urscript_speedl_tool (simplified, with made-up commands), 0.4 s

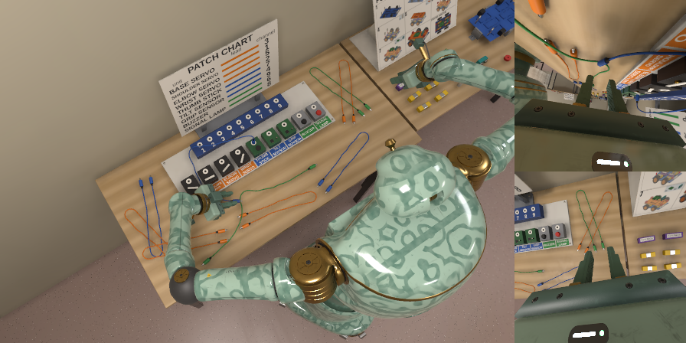R 478 1164 774, -31 87 39, 79 1 61, 26. L -73 1355 415, 68 65 32, -43 0 90, 26. Base. Camera 1412, 1 93 36, 100 -1 0

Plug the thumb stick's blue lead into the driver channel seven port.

right: speedl(in_tool([0.000, 0.000, 0.000, 0.00, 0.00, 0.00]), a=5)
right: rq_move(195)
left: speedl(in_tool([0.037, 0.000, 0.056, -0.02, 0.00, -0.02]), a=5)
left: rq_move(195)
set_base([0.000, 0.000, 0.000])
